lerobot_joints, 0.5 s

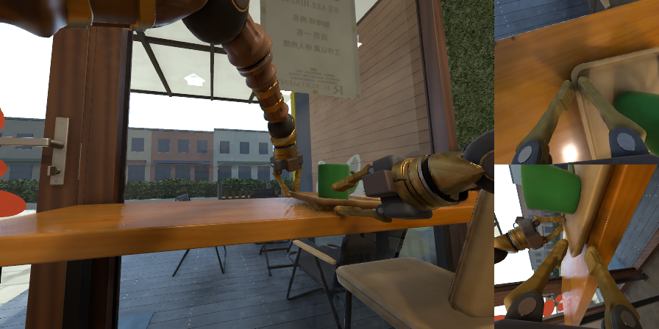R joints 138 -9 22 108 147 -46 -74, 552 68 33, 64 72 -26, -27 -10 -96, 30. L joints 132 -10 -12 64 17 -42 36, 678 217 33, 44 4 -90, 61 -75 26, 8. Torso joints 291. Camera 161 47 75, 84 54 8, 54 -84 -1
{"right_j1.pos": 138.0, "right_j2.pos": -8.5, "right_j3.pos": 21.6, "right_j4.pos": 108.4, "right_j5.pos": 146.8, "right_j6.pos": -45.8, "right_j7.pos": -74.2, "right_grip.pos": 30, "left_j1.pos": 131.5, "left_j2.pos": -10.4, "left_j3.pos": -11.6, "left_j4.pos": 63.9, "left_j5.pos": 16.8, "left_j6.pos": -42.3, "left_j7.pos": 36.0, "left_grip.pos": 8, "t1.pos": 290.7}

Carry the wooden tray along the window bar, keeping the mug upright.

{"right_j1.pos": 137.7, "right_j2.pos": -8.9, "right_j3.pos": 21.8, "right_j4.pos": 107.6, "right_j5.pos": 146.9, "right_j6.pos": -45.5, "right_j7.pos": -74.0, "right_grip.pos": 30, "left_j1.pos": 130.4, "left_j2.pos": -12.2, "left_j3.pos": -13.8, "left_j4.pos": 58.4, "left_j5.pos": 14.8, "left_j6.pos": -49.2, "left_j7.pos": 37.7, "left_grip.pos": 0, "t1.pos": 290.8}
